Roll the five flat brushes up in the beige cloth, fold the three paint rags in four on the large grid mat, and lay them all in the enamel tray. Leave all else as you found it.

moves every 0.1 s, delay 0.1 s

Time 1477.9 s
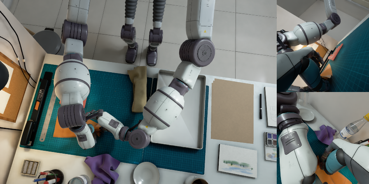C573 R444748275497594533507533406000t522551651i530570654m506571653e422717389 L445748286429570500558559443065t521485653i530399655m505399655e561698354

R500499497497500499500t500490502i500506501
R500499497497500500500t500493501i500505500m500504500
R500499497496500500500i500503500
R500500497496500500500t500495500i500505500m500505500 L500501500
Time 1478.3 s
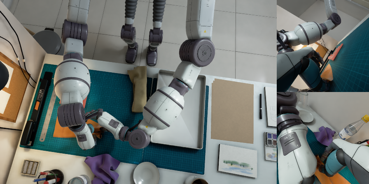C573 R444748274498595530507530405013t521541653i530575655m506575654e422717389 L444748286429570500558559443066t521485653i530399655m505399655e561698354

R500500497497500500500t500498500i500502500m500502500
R500500497497500500500t500496500i500504500m500504500 Lt502503501
R500500497496500499500t500498500i500502500m500502500
R500499497496500499500t500495500i500505500m500505500
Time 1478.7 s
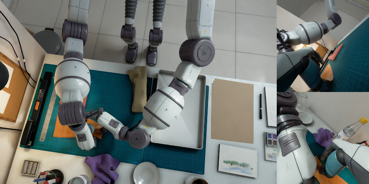C573 R445748272498597524507525403022t521537653i530579654m506579654e422718391 L444748286429570500558559443066t521485653i530399655m505399655e561698354

R499496497497500499500t500495500i500505500m500505500
R497492497498500498500
R494489497499500497500
R493488497499501497500
